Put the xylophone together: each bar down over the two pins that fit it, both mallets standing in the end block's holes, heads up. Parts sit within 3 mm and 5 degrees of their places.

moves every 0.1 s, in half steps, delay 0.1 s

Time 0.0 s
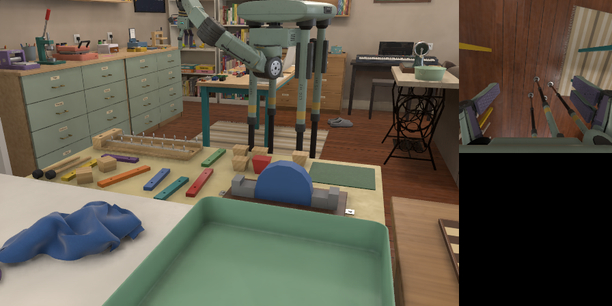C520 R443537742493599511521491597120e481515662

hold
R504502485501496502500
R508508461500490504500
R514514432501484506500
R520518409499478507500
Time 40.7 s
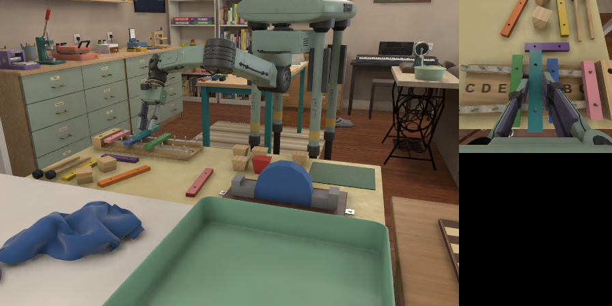C520 R423596587482584449406500533025e492529551

R502506499
R504514498501500502500
R502522499
R502526499
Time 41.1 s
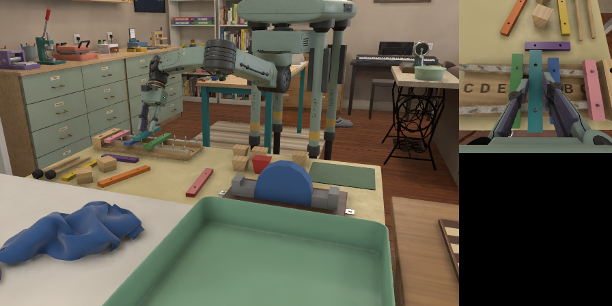C520 R423597587482584449406500533025e493530551

R501526502
R500522500500500500510
R500514500500500500506
R500508500
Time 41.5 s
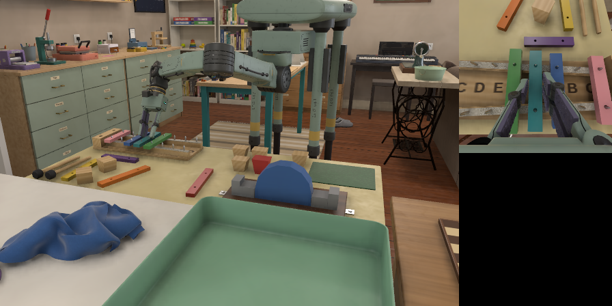C520 R424602587482584449406500533029e492533550

hold
hold
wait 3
R500476500
R496452495
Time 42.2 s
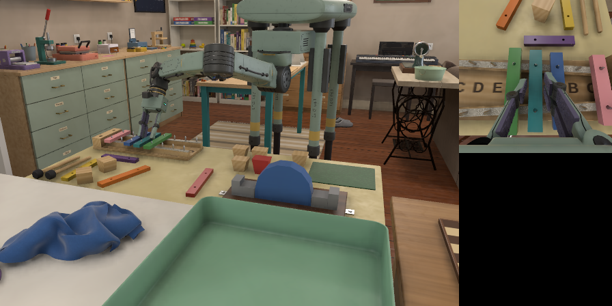C520 R424603587482584449406500533031e492533550

R476442476500498500500
R453450456500498500503
R436470437497498499500
R427490428496496502500
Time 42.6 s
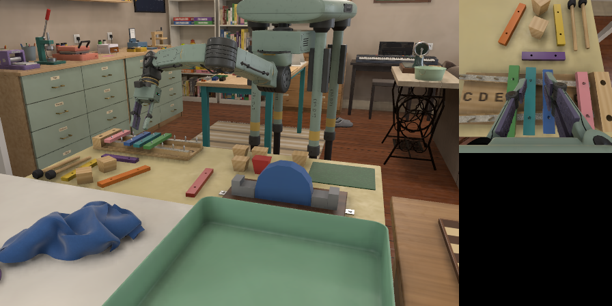C520 R417592581482584449405500532034e493529551

R420500423496496502500
R420502423
R420500423496498502500
R422502422496496502500
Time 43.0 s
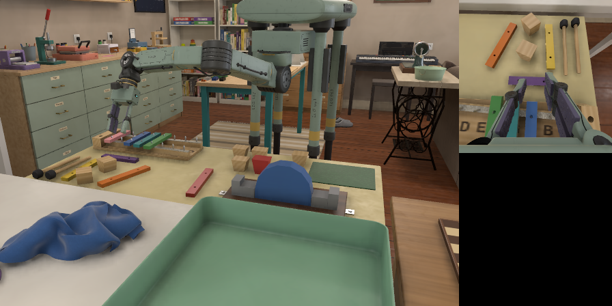C520 R401591564484583447405501530034e490531553

R425508425496496502503
R434518429
R448536436497500504500
R464552442
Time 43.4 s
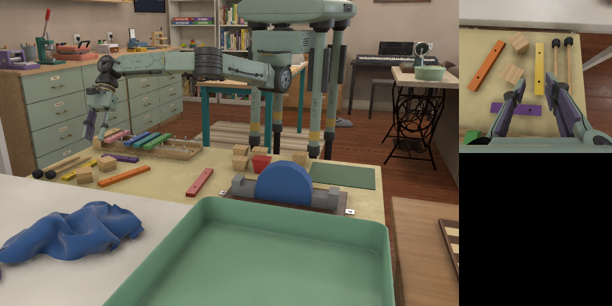C520 R386594549485582445404501527037e482536557

R480552456
R488540470
R494522487
hold
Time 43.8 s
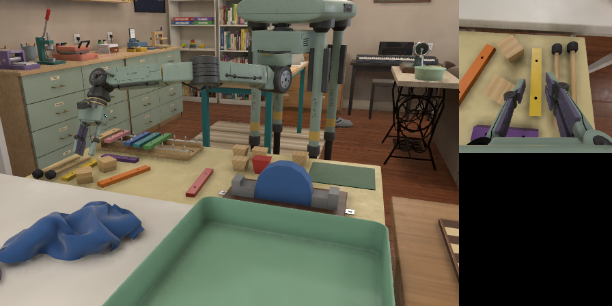C520 R382603540485582445404500527037e480543558

R500502500
hold
R499502498
R497514493500502500500
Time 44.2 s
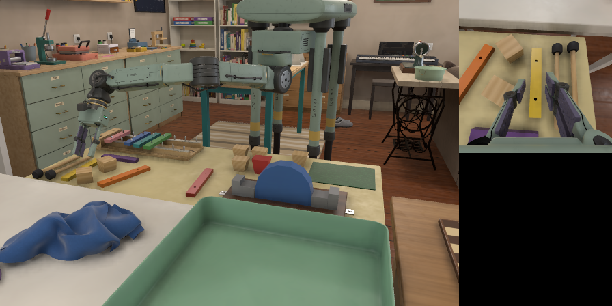C520 R382604540484582445404500527037e480543557

R495526485500504500500
R493532479
R493528479
R496522486
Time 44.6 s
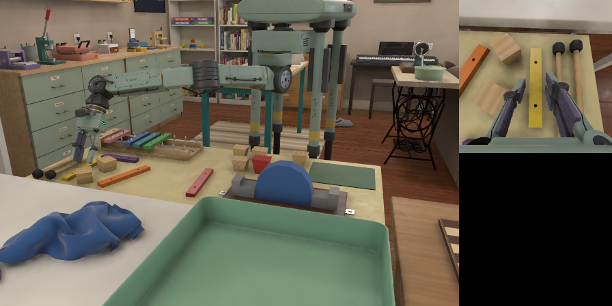C520 R381609537483582445404500529037e480546557

R498516490498500501479
R499508494
R498504496
hold
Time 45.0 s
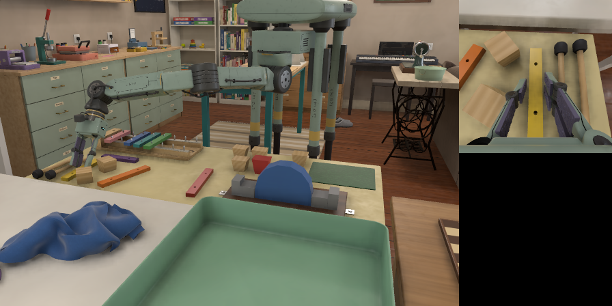C520 R380612535483581444404500529029e479548557

hold
hold
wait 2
R500474500
R501446502
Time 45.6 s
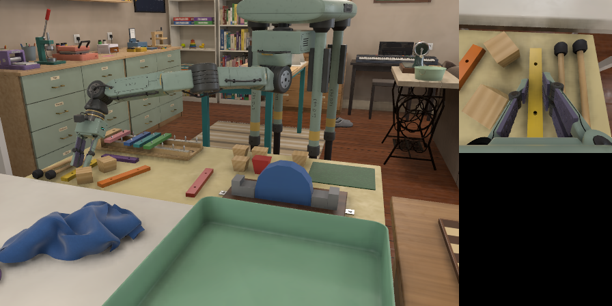C520 R380612535483581444404500529025e479548557

R507414506
R517406512
R545426530
R574462549502502499500
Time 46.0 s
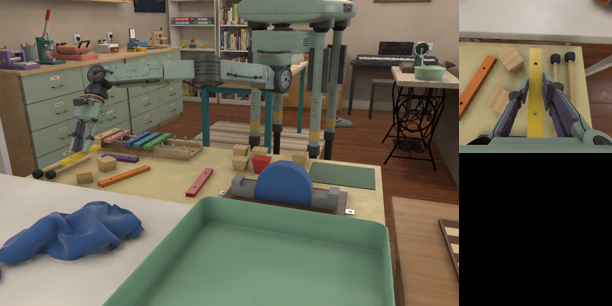C520 R382596536483581444404500529025e482540557

R592486561
R599496566501502497500
R595500566
R597502565503500496500
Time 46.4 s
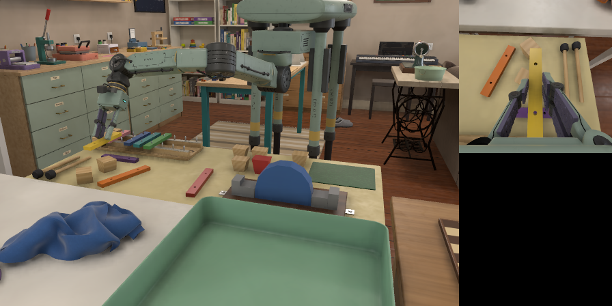C520 R399591548481581445405499531025e494532549

R597502565503500496500
R597502565501502497500
R597502567
R597504567
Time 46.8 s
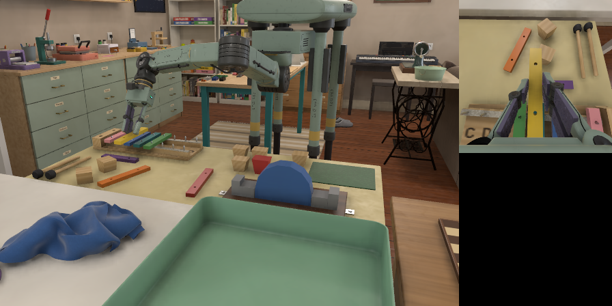C520 R419591562481581445406500533025e504527545

R591508563503500496500
R584516558
R568522548502500499500
R548522533
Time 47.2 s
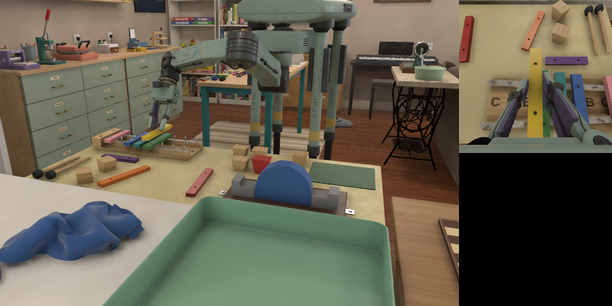C520 R438592575481582446406500534025e510524543

R523514516
hold
R501502502
hold
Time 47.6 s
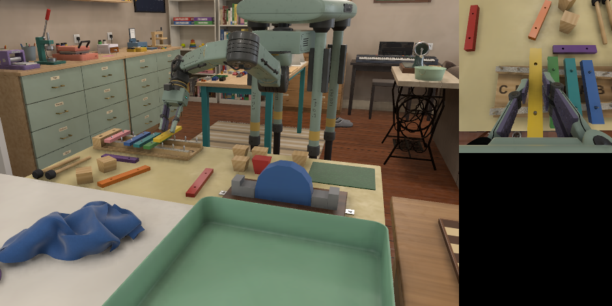C520 R444595580481582446406500533025e510525543

R500502500
R500508500
R500518500
R501524502498500501500
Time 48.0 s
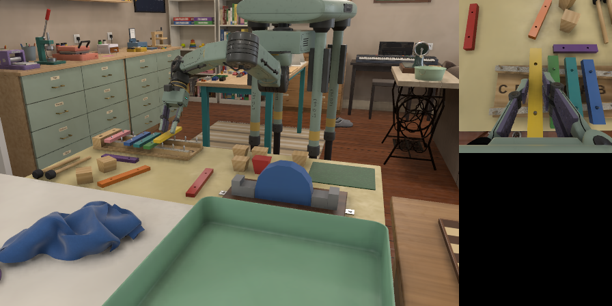C520 R444596580481582446406500533025e510525543

R501526502
R498526501
R500522500500500500510
R500514500500500500506
